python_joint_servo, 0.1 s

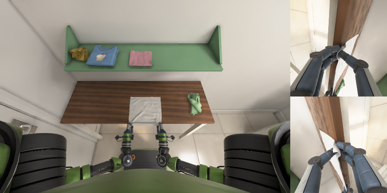R joints -71 -34 99 -108 -78 -55, 346 -109 807, 87 6 -49, -49 7 -87, 0, tips 0 -8 146, 12 3 147, -12 1 147. L joints -70 -35 99 -108 -77 -55, 345 111 806, 87 -6 -49, 50 7 87, 0, tips 0 5 145, 12 -5 147, -12 -3 146. Torso joints 625. Base. Camera 99 0 1616, 52 0 -85, 0 -100 0
right.servo_j([-1.235, -0.600, 1.724, -1.885, -1.361, -0.965])
right.gripper.move(0.000)
right.move_thumb(0.000, -0.008, 0.146)
right.move_index(0.012, 0.003, 0.147)
right.move_middle(-0.012, 0.001, 0.147)
left.servo_j([-1.230, -0.609, 1.727, -1.890, -1.352, -0.959])
left.gripper.move(0.000)
left.move_thumb(0.000, 0.005, 0.145)
left.move_index(0.012, -0.005, 0.147)
left.move_middle(-0.012, -0.003, 0.146)
torso.move(0.625)
base.move(0.000, 0.000, 0.000)

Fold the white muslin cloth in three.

right.servo_j([-1.172, -0.640, 1.838, -1.812, -1.245, -1.038])
right.move_thumb(0.000, 0.018, 0.132)
right.move_index(0.012, -0.017, 0.137)
right.move_middle(-0.012, -0.018, 0.136)
left.servo_j([-1.171, -0.642, 1.839, -1.812, -1.242, -1.037])
left.move_thumb(0.000, -0.019, 0.131)
left.move_index(0.012, 0.015, 0.136)
left.move_middle(-0.012, 0.015, 0.137)
